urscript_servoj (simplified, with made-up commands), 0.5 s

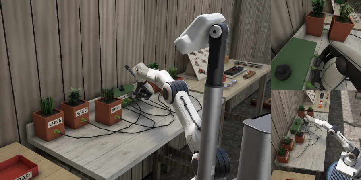R joints 11 51 46 -38 59 67, 914 -209 884, 40 23 -89, 26 -96 -13, 0, tips 20 54 153, 26 81 157, 9 64 89, -14 61 80, -32 60 72. Torso joints 350. Base. Camera -609 768 1573, 80 -51 -33, -54 -84 0
servoj([0.2007, 0.8891, 0.7995, -0.6656, 1.0323, 1.1757])
rq_move(255)
set_thumb([0.020, 0.054, 0.153])
set_index([0.026, 0.081, 0.157])
set_middle([0.009, 0.064, 0.089])
set_ring([-0.014, 0.061, 0.080])
set_little([-0.032, 0.060, 0.072])
set_torso([0.350])
set_base([0.000, 0.000, 0.0000])

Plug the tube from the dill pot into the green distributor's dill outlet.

servoj([0.2047, 0.8952, 0.7872, -0.6385, 1.0235, 1.1359])
set_thumb([0.028, 0.077, 0.140])
set_index([0.031, 0.055, 0.140])
set_ring([-0.014, 0.061, 0.079])
set_little([-0.031, 0.060, 0.073])
set_base([0.000, 0.000, 0.0008])
